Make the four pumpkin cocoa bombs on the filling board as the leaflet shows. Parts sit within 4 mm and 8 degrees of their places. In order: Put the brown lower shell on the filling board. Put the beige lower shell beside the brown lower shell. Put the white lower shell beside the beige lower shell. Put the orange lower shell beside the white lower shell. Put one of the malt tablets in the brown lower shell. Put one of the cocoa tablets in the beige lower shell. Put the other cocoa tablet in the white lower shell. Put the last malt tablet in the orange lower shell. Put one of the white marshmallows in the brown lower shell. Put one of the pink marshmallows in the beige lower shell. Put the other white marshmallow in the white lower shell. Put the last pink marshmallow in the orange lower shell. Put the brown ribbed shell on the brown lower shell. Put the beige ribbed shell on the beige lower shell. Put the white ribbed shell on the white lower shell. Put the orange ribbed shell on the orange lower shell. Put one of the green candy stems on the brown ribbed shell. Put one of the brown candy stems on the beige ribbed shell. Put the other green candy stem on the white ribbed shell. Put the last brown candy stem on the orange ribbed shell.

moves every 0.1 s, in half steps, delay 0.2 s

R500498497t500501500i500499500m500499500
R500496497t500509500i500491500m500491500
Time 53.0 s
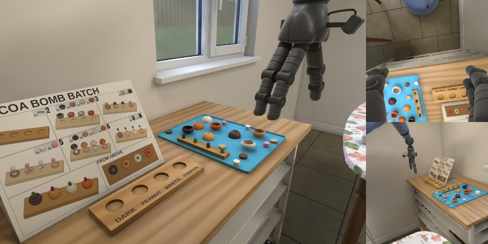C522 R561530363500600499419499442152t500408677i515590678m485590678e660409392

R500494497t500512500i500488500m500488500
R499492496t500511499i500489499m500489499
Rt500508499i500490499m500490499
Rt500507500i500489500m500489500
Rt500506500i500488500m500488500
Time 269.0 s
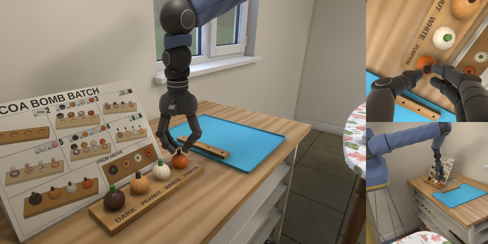C522 R500579405500600500403500525015t500481677i515518678m485518678e586444447

R498430494t500487500i500513501m500513501
R495414486t500479500i500521500m500521500e505446491
R481414462t500481500i500519500m500519500e486446478
R465424436e465460469
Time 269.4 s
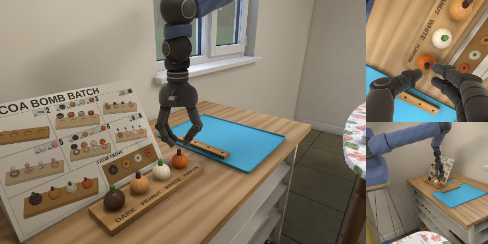C522 R500568404500600500403500525029t500473677i515525679m485525678e589436447

R455438419m500505500e448472459
R451450417e443478456
R454458422e446482456
R460466429e455486462
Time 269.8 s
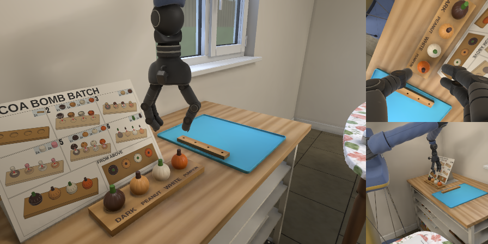C522 R492553391500600500403500525060t500458677i515540678m485540678e579428438

R473476445
R481482462
R490490480
hold
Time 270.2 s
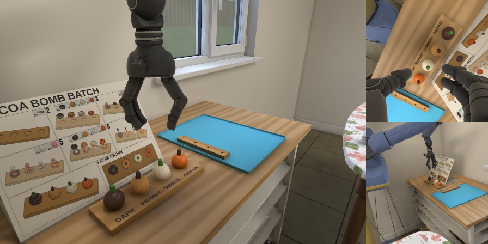C522 R485547378500600500403500525060t500458677i515540678m485540678e571425431

hold
hold
hold
hold
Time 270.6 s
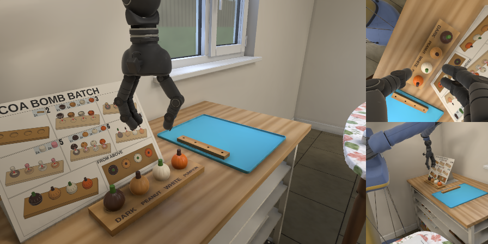C522 R484546377500600500403500525060t500458677i515540678m485540678e570425431

hold
hold
hold
hold
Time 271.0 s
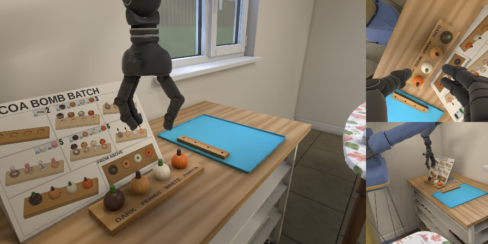C522 R484546377500600500403500525060t500458677i515540678m485540678e571425431

hold
hold
hold
hold
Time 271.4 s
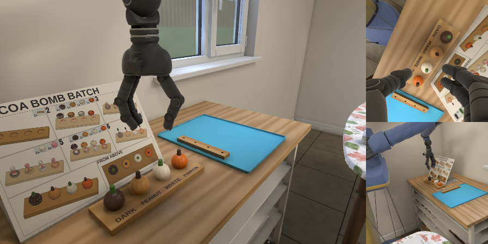C522 R484546377500600500403500525060t500458677i515540678m485540678e571425431

done
